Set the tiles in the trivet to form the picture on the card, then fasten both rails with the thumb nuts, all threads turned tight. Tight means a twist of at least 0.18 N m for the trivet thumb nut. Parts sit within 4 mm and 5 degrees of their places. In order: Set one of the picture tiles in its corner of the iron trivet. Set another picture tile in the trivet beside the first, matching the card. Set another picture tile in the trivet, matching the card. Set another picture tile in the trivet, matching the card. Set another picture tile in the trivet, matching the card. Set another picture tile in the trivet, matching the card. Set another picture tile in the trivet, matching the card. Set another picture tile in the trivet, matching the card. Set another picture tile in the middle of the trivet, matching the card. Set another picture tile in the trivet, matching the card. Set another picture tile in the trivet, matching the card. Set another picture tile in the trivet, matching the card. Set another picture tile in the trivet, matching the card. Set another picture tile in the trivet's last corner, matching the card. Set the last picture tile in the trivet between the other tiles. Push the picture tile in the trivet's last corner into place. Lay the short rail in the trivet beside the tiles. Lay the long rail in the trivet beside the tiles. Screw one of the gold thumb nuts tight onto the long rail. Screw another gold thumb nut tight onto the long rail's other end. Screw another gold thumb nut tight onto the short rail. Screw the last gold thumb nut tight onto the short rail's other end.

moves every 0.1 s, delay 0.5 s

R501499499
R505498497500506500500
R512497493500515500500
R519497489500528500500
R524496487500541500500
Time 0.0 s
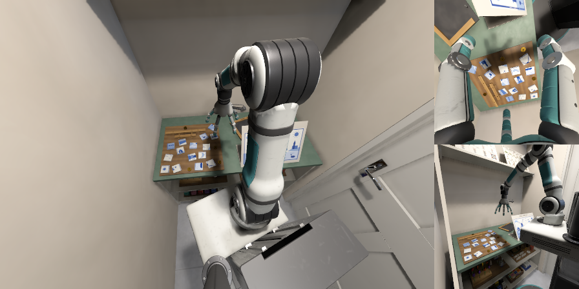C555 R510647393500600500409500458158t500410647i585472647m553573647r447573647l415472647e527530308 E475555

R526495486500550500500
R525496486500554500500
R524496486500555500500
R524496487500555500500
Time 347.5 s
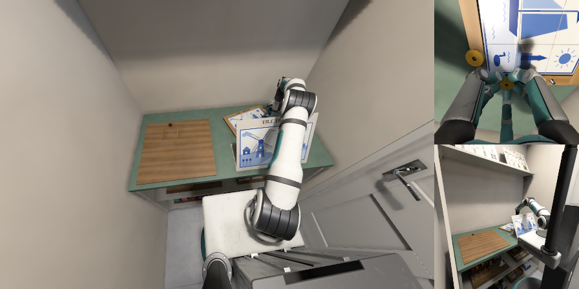C556 R599682437500600500563500577021t500482646i517495646m511515646r490514646l483494646e570581347 E492556

R500499499500552500500r509485490l516507490
R500499499500552500500
R500499499500551500500
R500499499501551500500
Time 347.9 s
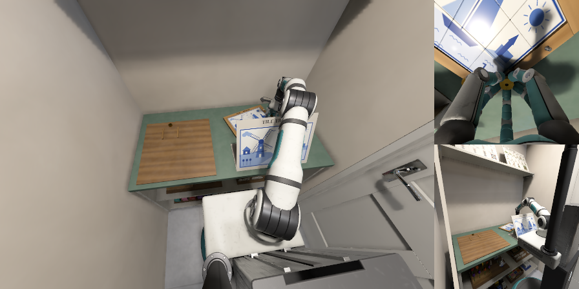C556 R599682437500600500599500511021t500482646i517495646m511515646r490514646l483494646e570581347 E492556

R500499499501552500500
R500499499500552500500
R500499499500549500500t500508496i487504493m492490494r507488493l513506493
R500499499500535500500t500503499i495501498m497496498r503496498l504502498
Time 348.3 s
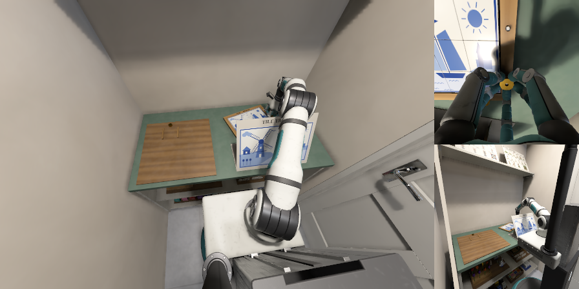C556 R599682437500600500578500438021t500482646i517495646m511515646r490514646l483494646e570581347 E492556

R500499499500518500500t500499500i501500500m500501500r500501500l499500500
R500499499500493500500
R500499499500471500500t500499499m500501499r499500499
R500499499500457500500i500499499m501500499r500500499l500500499
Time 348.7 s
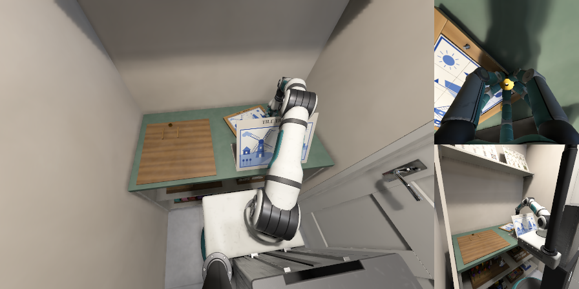C556 R599683437500600500512500401021t500482646i517495646m511515646r490514646l483494646e570581347 E492556

R500499499500451500500t500497500i502498500m502502500r499502500l497500500
R500498499500448500500t500495501i506497500m503503501r497505500l494499500
R500498499500448500500i506497500r497506500
R499499499500448500500i504499500r497504500l497499500
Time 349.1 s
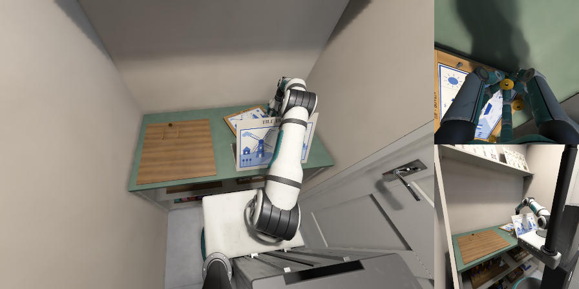C556 R599682437500600500501500400024t500480646i519495647m512517646r489516647l481493647e570581347 E492556

R499499499500448500500i501500500r499501500
R500499499500448500500m500501500
R500499499500448500500
R500499499500448500500
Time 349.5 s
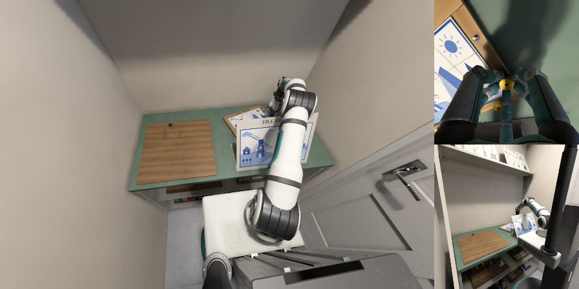C556 R599682437500600500569500427031t500476646i522493647m514519646r487518646l478493647e570581347 E492556

R500499499500448500500
R500499499500448500500
R500499499500448500500
R500498499500448500500
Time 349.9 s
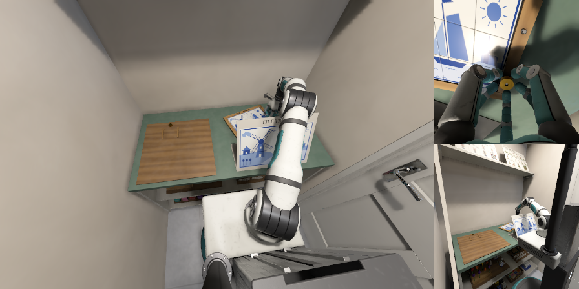C556 R599682437500600500600500497035t500475647i525492647m515520647r485521646l476492647e570581347 E492556

R499499499500448500500
R499499499500448500500
R500499499500448500500
R500499499500448500500t500503500i498501500m499498500r501499500l502501500
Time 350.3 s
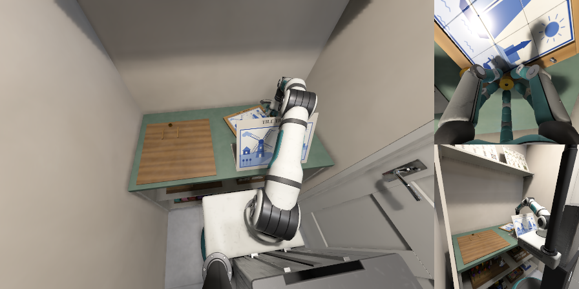C556 R599682437500600500573500569035t500475647i525492646m515520647r485521646l476492647e570581347 E492556

R500499499500448500500t500505500i495501500m497496500r503497500l505502500
R500499499500451500500t500505500
R500499499500465500500t500505500i495501500m497496500r503496500l505502500
R499499499500481500500t500505500i495502500m497496500r502496500l505502500
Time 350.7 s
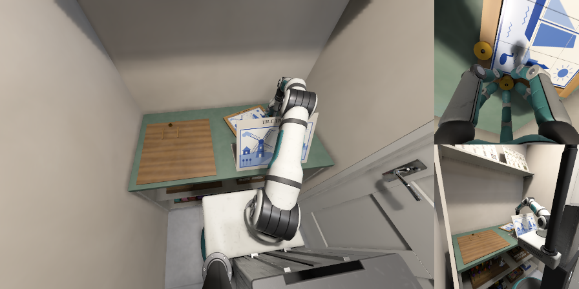C556 R599682437500600500502500600035t500475647i524492646m515520647r485521646l476492647e570581347 E492556

R499499499500492499500t500500499i495502500m498498500r502496500l505502500
Rt500499499i495502500m500500499r503496500l501500500
R500499499500500500500t500506498i495501498m497494497r503496498l506502497
Rt500511496i489503493m493489493r506492494l512504493
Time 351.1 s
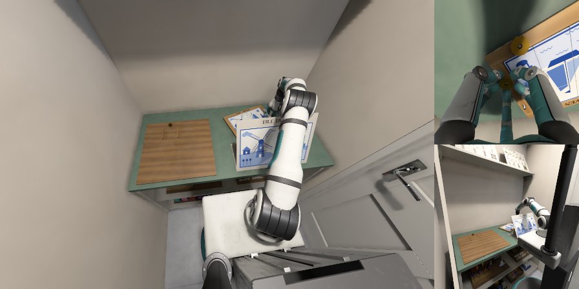C556 R599682437500600500435500576027t500479647i521493647m512517647r487518646l480493647e570581347 E492556

R500499499500504500500t500514494i484505490m490485491r509488491l517506490
R500499499500518500500
R500498499500533500500m491485491r508487492
R499498499501543500500i484505491
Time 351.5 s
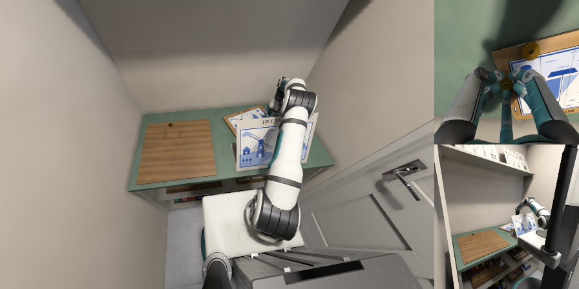C556 R599682438500600500426500568024t500479647i518494648m511517647r489515647l482494648e570581347 E492556

R499498499501549500500t500514493i482506489m490483489r509485490l517506489
R500498499500552500500
R500498499500552500500
R500498499501552500500l517506490
